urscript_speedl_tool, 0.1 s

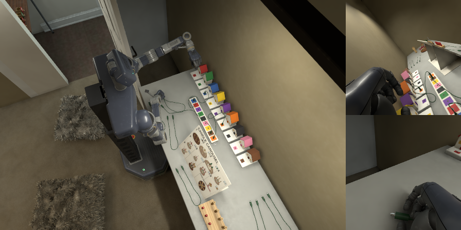R -195 1608 986, -36 89 28, 61 0 79, 11, tips 17 28 106, 18 66 108, 6 43 73, -10 41 64, -22 39 57. L 126 1325 1048, 19 87 -47, -33 50 80, 12, tips 18 -28 106, 18 -65 107, 7 -44 75, -10 -41 66, -21 -39 59. Base. Camera 1607, -3 89 45, 100 3 0

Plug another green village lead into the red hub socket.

speedl(in_tool([0.011, 0.002, -0.049, 0.00, 0.00, 0.00]), a=5) # right
rq_move(225) # right
set_thumb([0.000, 0.000, 0.000]) # right
set_index([0.000, 0.000, 0.000]) # right
set_middle([0.000, 0.000, 0.000]) # right
set_ring([0.000, 0.000, 0.000]) # right
set_little([0.000, 0.000, 0.000]) # right
speedl(in_tool([0.000, 0.000, 0.000, 0.00, 0.00, 0.00]), a=5) # left
rq_move(223) # left
set_thumb([0.000, 0.000, 0.000]) # left
set_index([0.000, 0.000, 0.000]) # left
set_middle([0.000, 0.000, 0.000]) # left
set_ring([0.000, 0.000, 0.000]) # left
set_little([0.000, 0.000, 0.000]) # left
set_base([0.000, 0.000, 0.00])
